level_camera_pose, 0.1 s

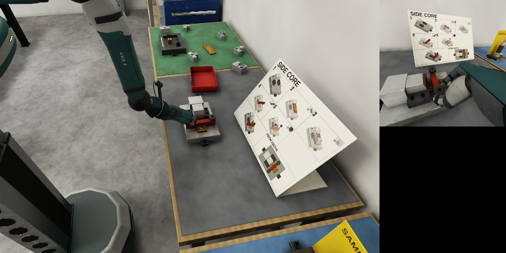R -4 634 649, 27 81 53, 89 0 -45, 12, tips 16 28 124, 16 66 125, 6 43 74. Base. Camera 710, 0 72 69, 100 0 0
R499658412527581553589500455012t500500500i500500500m500500500 B500500500

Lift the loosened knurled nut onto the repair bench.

R499658413520586547592500461000t501515496i502485496m500500497
